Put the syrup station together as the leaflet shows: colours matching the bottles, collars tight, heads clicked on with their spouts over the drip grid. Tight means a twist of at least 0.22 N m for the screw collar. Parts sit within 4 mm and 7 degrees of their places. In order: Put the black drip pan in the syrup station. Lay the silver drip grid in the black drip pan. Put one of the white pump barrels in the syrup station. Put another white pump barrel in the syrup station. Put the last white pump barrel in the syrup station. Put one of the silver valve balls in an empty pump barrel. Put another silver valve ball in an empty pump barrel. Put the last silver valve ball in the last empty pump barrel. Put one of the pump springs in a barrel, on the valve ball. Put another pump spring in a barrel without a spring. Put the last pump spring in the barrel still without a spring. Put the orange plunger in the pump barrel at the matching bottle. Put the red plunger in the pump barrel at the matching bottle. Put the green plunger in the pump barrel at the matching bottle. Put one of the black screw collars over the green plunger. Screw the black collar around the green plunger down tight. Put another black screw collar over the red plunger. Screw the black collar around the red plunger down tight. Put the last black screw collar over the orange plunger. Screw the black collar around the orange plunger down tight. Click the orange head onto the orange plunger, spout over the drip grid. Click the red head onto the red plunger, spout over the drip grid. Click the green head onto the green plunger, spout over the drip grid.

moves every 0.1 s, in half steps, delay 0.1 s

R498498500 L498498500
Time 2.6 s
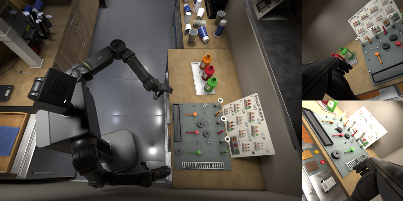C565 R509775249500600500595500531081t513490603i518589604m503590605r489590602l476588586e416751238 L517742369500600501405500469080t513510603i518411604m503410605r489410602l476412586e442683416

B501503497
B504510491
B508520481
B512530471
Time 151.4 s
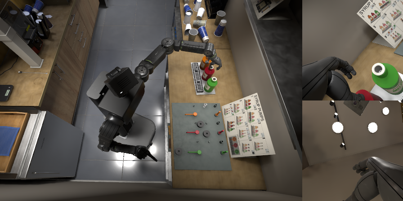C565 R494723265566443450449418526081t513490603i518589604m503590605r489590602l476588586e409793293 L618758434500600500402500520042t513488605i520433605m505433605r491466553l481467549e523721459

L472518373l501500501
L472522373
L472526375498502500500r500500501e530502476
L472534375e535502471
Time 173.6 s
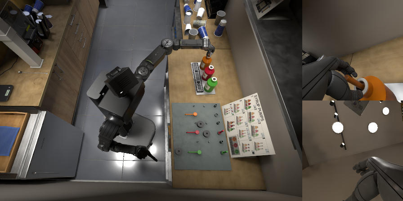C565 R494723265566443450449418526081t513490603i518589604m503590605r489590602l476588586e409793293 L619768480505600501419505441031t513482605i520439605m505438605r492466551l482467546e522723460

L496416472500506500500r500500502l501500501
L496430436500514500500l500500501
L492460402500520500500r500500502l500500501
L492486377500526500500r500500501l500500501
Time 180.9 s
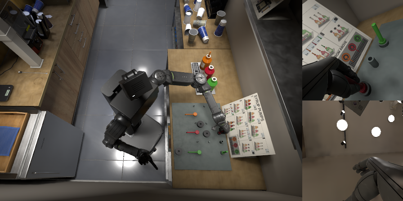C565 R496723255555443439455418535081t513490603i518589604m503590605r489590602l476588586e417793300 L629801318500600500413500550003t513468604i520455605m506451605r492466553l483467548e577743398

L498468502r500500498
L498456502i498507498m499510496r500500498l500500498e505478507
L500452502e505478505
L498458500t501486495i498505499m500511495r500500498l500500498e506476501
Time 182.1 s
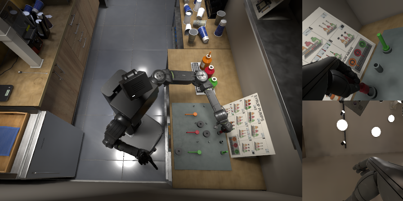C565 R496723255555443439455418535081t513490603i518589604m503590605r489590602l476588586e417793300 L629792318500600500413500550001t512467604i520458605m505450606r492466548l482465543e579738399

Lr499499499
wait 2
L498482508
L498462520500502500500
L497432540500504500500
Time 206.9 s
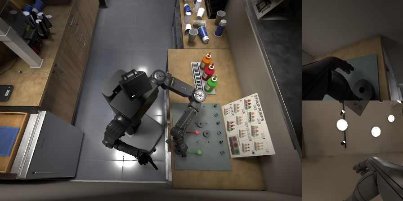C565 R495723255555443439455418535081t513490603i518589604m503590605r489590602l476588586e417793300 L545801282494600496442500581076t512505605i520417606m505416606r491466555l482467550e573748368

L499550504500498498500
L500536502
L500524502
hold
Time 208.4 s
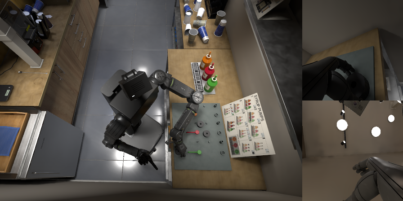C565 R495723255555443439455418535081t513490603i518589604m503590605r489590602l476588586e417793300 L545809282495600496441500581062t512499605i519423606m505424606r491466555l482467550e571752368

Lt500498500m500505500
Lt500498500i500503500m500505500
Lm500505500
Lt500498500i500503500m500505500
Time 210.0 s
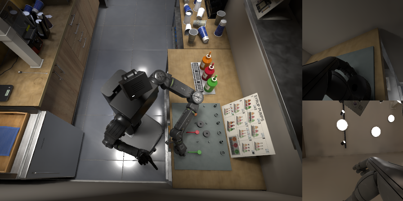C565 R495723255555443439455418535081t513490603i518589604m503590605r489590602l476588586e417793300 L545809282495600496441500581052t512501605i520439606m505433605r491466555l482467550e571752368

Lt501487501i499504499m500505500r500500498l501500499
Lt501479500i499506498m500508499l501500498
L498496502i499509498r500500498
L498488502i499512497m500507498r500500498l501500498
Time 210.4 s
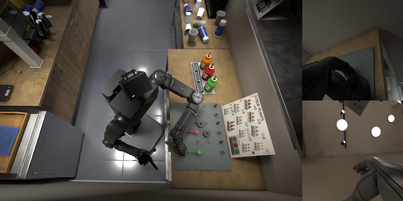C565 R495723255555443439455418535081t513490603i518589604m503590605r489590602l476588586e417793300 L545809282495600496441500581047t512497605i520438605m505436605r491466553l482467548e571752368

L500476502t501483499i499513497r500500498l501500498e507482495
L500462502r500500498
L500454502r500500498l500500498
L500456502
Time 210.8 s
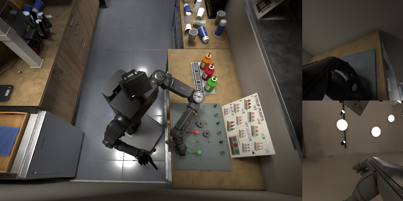C565 R495723255555443439455418535081t513490603i518589604m503590605r489590602l476588586e417793300 L545805282495600496441500581046t512497605i521439605m505437604r492466551l483467546e572750368

L500466502t502482500i498511498r500500498l500500498
L500480502
hold
Lr500499498l500499499
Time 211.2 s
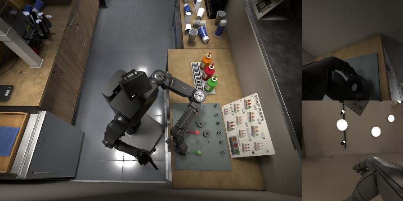C565 R495723255555443439455418535081t513490603i518589604m503590605r489590602l476588586e417793300 L545799282495600496441500581046t512497605i520439606m505437604r492466549l482467544e573747368

hold
hold
L509490516500496500500e510478508
L519480535500492500500e520458521
L536466563500484500500e532430542
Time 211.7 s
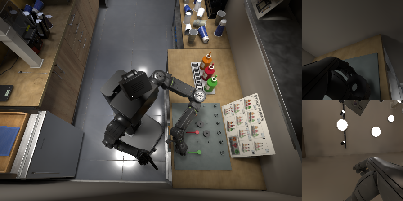C565 R495723255555443439455418535081t513490603i518589604m503590605r489590602l476588586e417793300 L545799282495600496441500580046t512497605i520439606m505437604r492466548l482466543e574746368

L545456585500478502500e536406559
L556448602500472502500e535394577
L560446609500470502500e526392587
L562446612500468500500e517414602
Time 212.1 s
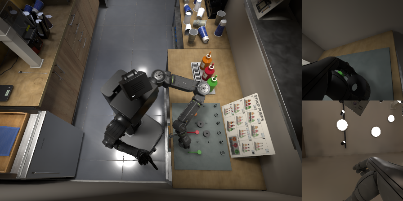C565 R495723255555443439455418535081t513490603i518589604m503590605r489590602l476588586e417793300 L552793295495600495432501573046t512497605i520439606m505437604r492466547l482466543e579732377

L562448612502470500500e505426610
L562450612502470500500e495434616
L564452612502470502500e484452623
L564454612500468502500e474468631
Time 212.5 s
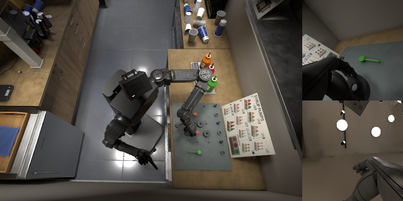C565 R495723255555443439455418535081t513490603i518589604m503590605r489590602l476588586e417793300 L563784314496600493420501560046t512497605i520439606m505437604r492466547l482466543e581719396

L563454614500468502500e461484633
L563454614500470500500
L563456614502470500500
L563456614502470500500
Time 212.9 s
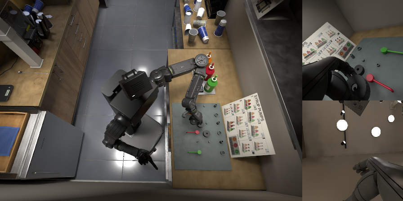C565 R496723255555443439455418535081t513490603i518589604m503590605r489590602l476588586e417793300 L574776333496600491410501544046t512497605i520439606m505437604r492466547l482466543e575715419

L563458614502470500500
L563458614500470500500
L563458614500468500500
L563456614500468500500
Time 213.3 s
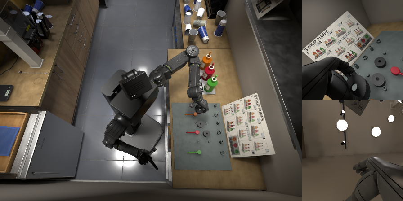C565 R496723255555443439455418535081t513490603i518589604m503590605r489590602l476588586e417793300 L585768353497600491404500528046t512497605i520439606m505437604r492466548l482466543e562718440

L563456614502468500500
L565456614500470500500
L565458614500470500500
L563458616500470500500
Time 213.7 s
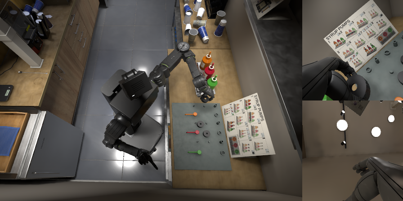C565 R496723256555443439455418535081t513490603i518589604m503590605r489590602l476588586e417793299 L596761372498599490400499510046t512497605i520439606m505437604r492466547l482466543e549723451

L563456616502468498500t503482499m500505499r500499500l500499499e460502526
L563456616502468498500e464490523
L563456614502468500500e474480517
Re498498502 L563456614500470500500e479474512
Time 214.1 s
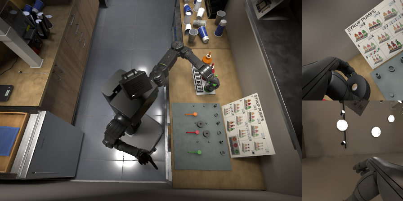C565 R496723256555443439455418535081t513490603i518589604m503590605r489590602l476588586e417793300 L607754392500599489400499492046t513497605i520439606m505437604r492465547l482465543e541724456

Re500502500 L564458612500470500500t500483499r500499499e486470507
L560472609500468498500e489470504
L557490598500466498500e494468501
L538514570502470498500e498472500
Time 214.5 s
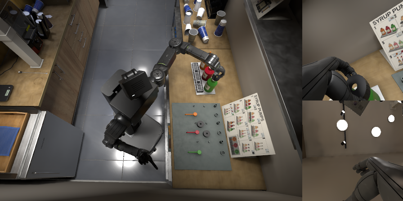C565 R496723256555443439455418535081t513490603i518589604m503590605r489590602l476588586e417793300 L619748411501599488403498474046t513497605i520439606m505437605r492464547l482465542e538720458

L520530539502478498500
L507528516502488498500
hold
hold
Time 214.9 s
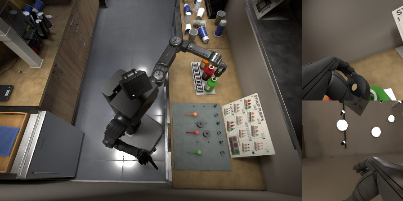C565 R496723256555443439455418535081t513490603i518589604m503590605r489590602l476588586e417793300 L624752421503599489408498460046t513497605i520439606m505437605r492464547l482465542e538716458

hold
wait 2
L497498497
hold
hold
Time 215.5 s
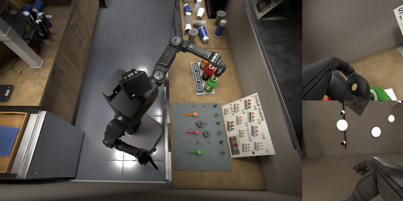C565 R496723256555443439455418535081t513490603i518589604m503590605r489590602l476588586e417793300 L624752421503599489408499460046t513497605i520439606m505437605r492464547l482465542e538716458

L497496497
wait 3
L497504497
L495510497498500498500t501481499i499512497m499506499
L495518497
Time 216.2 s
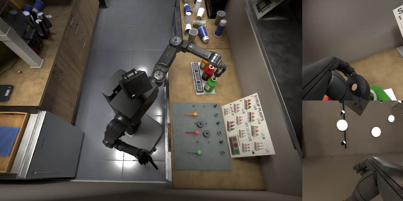C565 R496723256555443439455418535081t513490603i518589604m503590605r489590602l476588586e417793300 L624753420503599489408499460046t512497605i520439606m505437605r492464547l482465542e538716458

L494524499
L496534499
L496542499
L498554500
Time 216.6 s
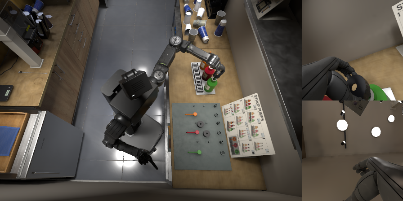C565 R496723256555443439455418535081t513490603i518589604m503590605r489590602l476588586e417793300 L624758420504599489409499460046t512497605i520439606m504437605r492464547l482465542e537716459

L498562500
L498560500
L496552499502500500500
L492530498511500504500
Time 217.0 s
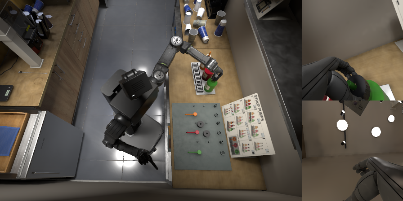C565 R496723256555443439455418535081t513490603i518589604m503590605r489590602l476588586e417793300 L624768420504599489408499460046t512497605i520439606m504437605r492464547l482465542e537716458

L489514496521506507500
L489504496521538507500
L491504496513574505500
L490504500505602503500t500484499i498515497m501508498
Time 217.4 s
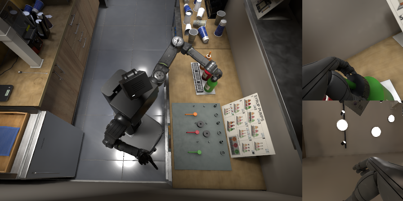C565 R496723255555443439455418535081t513490603i518589604m503590605r489590602l476588586e417793300 L623771420501600499405500470045t513495605i521438606m504436605r492464547l482465542e539716458

L491502502502608500500e466496515
L491502502500606500500
L494502501500600500500
L495502503500600500500
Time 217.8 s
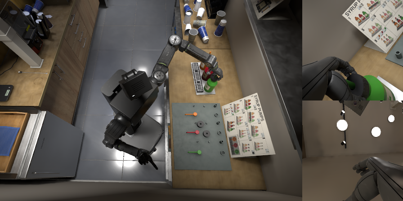C565 R496723255555443439455418535081t513490603i518589604m503590605r489590602l476588586e417794299 L622771420500600500405500532045t513494605i521437606m505435605r492464547l482465542e534715460

L495504503500604500500
L495504503500610502500
L495504503500608500500
L495502503500580500500
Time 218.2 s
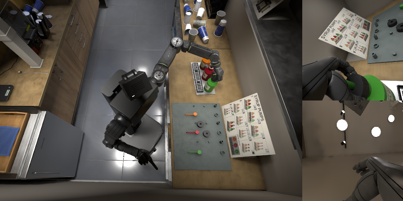C565 R495723255555443439455418535081t513490603i518589604m503590605r489590602l476588586e417794299 L622771420500600500441500581045t513494605i521437606m505435605r492464547l482465542e538718458

hold
hold
hold
Lt499485499m501509498
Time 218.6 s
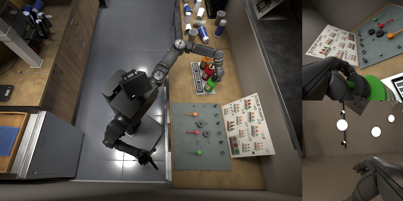C565 R496723255555443439455418535081t513490603i518589604m503590605r489590602l476588586e417794299 L622771420500600499464501593045t513495605i521438606m505435605r492464547l482465542e544720455

Lt499488500i498511498m500507499
L495504505t500496500i499504499m500502499
L493504505502494500500t501500500i500499500m500499500
L493504505502454500500t500501500i500499500m500499500
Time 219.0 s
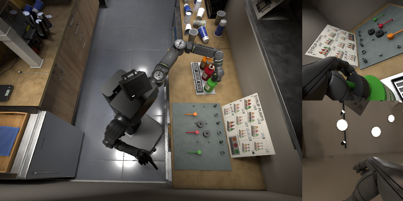C565 R496723255555443439455418535081t513490603i518589604m503590605r489590602l476588586e417794299 L622771420500600499464501593047t513495605i521437605m504435605r492464547l482465542e544720455

L495502505502412500500t500502500i500499500m500499500
L495498503500382500500t500503500i500499500m500499500e440476530
L494496501498374498500t500506500i499495500m500494500r500501501l500500501
L495496497498372498500t500510500i499484499m501486500l501502502
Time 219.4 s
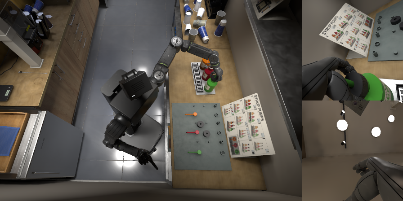C565 R496723256555443439455418535081t513490603i518589604m503590605r489590602l476588586e417794300 L622772421498600501423498564053t513498605i522432606m504431605r492464547l482465542e537717458

L495496495498370498500t500511499i499480498m501480499r500500504l500501503
L499494494499368496500t500506499i498484498m501488500r500501503l500501505
L501494496499366496500t500501500i499496500m500497500r500501506l500501505
L489492502501394494500t500497500
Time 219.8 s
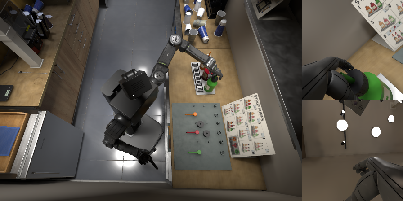C565 R496723256555443439455418535081t513490603i518589604m503590605r489590602l476588586e417793300 L621772420498600499400498492080t513508604i520412604m505413605r492465550l482467547e535714459

L469494512501438496500i500503501r500501504e502508500
L464496513502508498500l501500501
L471496510502572500500i500501500
L485498505502612502500l500500501
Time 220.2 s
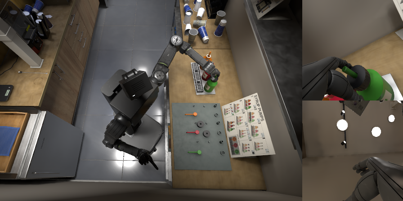C565 R496723255555443439455418535081t513490603i518589604m503590605r489590602l476588586e417793300 L618772422500600499406499465078t513506604i520414605m505415605r492467555l482467549e536715459

L494498501500626500500t500500501i501503501
L497496497498628498500i502508503e482502506
L497496497498626498500i502511504
L494496501498628498500i501513504m501506501
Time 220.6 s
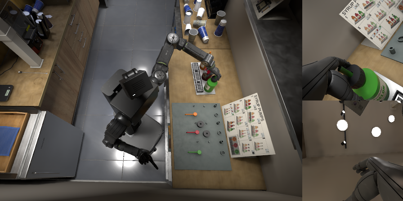C565 R496723256555443439455418535081t513490603i518589604m503590605r489590602l476588586e417793300 L617772422498600500407498536080t513505605i520408603m504410604r492467555l482467550e529712461

L493496503498632498500i500512503m501508501
L502498498497620497500i500511502m501509501
L523498491496582499500m501510501
L534498485498522500500m500509501
